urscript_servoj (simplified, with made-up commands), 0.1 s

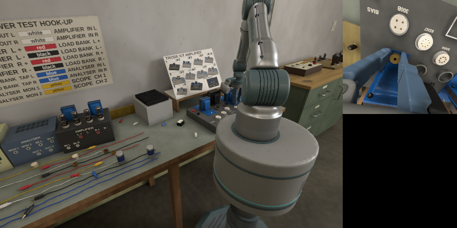R joints 59 46 105 0 29 -43, 307 -466 57, 1 0 -100, 28 96 0, 22. Torso joints 253. Base. Camera -122 610 589, 61 -62 -49, -74 -67 -7
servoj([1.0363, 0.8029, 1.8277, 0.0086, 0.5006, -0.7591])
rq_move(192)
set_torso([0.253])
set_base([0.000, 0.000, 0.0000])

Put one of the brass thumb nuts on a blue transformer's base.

servoj([1.0460, 0.8144, 1.8022, 0.0661, 0.5387, -0.5913])
rq_move(255)
set_base([0.000, 0.000, 0.0002])
